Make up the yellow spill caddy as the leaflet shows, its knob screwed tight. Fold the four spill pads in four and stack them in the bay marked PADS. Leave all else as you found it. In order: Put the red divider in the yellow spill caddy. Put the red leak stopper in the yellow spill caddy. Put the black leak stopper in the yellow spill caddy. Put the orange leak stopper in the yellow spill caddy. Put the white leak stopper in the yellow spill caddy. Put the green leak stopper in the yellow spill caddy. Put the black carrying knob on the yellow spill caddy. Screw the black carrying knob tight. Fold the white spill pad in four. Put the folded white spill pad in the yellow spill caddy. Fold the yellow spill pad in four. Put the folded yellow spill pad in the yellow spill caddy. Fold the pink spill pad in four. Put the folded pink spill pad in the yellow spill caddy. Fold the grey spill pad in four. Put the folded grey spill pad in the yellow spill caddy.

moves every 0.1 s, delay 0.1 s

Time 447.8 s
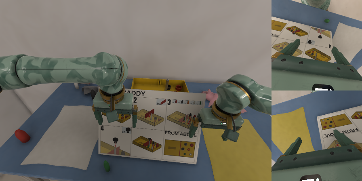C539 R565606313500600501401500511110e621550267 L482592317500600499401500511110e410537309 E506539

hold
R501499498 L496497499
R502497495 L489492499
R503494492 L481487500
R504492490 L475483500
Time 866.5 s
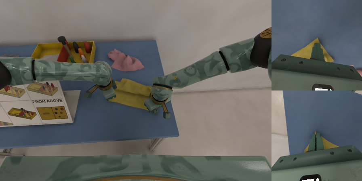C558 R522648316500600500412500453002e577546309 L465644333501600505454496589000e404559302 E500557

L499497504496502501500
hold
L500499500
hold
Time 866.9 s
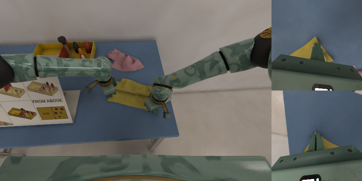C558 R522648315500600500412500453002e577546309 L465643335500600500456500590000e406558303 E500557

hold
L500500500499500500529
hold
hold
hold
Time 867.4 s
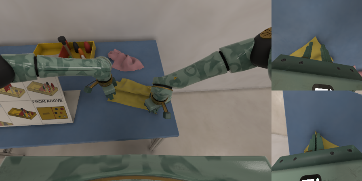C558 R522648315500600500412500453002e577546309 L465643335500600500456500590029e407558304 E500557

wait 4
L502502498
L504505497501501500500
L503506497
L502506498
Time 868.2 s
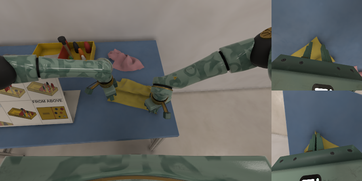C558 R522648316500600500412500453002e577546309 L466644334500600500457500590029e407559304 E500557

L501504499
hold
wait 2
L500501500
L500502500
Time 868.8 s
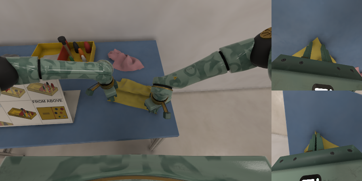C558 R522648316500600500412500453002e577546309 L466646334500600501457500590029e408560303 E500557

L500503500
L500503500
L500502500
L500502499
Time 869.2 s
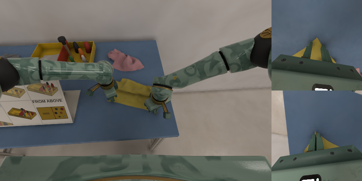C558 R522648316500600500412500453002e577546309 L466647334500600500457500590029e408560303 E500557

L500503499
hold
L500503500500500501500
hold
hold
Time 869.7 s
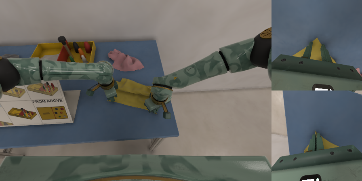C558 R522648316500600500412500453002e577546309 L466647334500600500457500590029e408561303 E500557

L500502499500500500490
L500502499500500500490
L500502500500500500490
L500503500500500500490
